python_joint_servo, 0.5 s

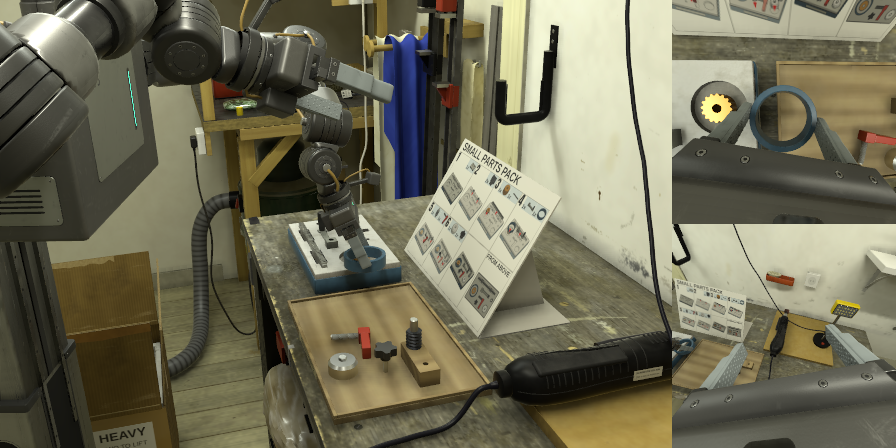R joints 114 60 -74 142 -71 -20 -52, 515 -237 534, 82 37 -43, 53 -78 34, 110. L joints 85 42 -117 116 -55 -37 -19, 502 277 103, 39 0 -92, 6 -100 2, 87. Torso joints 930. Camera 549 -1079 722, -7 92 -38, 100 6 -4
right.servo_j([1.985, 1.045, -1.289, 2.476, -1.234, -0.351, -0.912])
right.gripper.move(0.110)
left.servo_j([1.485, 0.729, -2.037, 2.023, -0.963, -0.654, -0.328])
left.gripper.move(0.087)
torso.move(0.930)

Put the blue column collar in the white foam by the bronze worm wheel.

right.servo_j([1.984, 1.046, -1.289, 2.474, -1.233, -0.351, -0.915])
left.servo_j([1.460, 0.996, -2.029, 2.023, -0.820, -0.613, -0.547])
left.gripper.move(0.077)
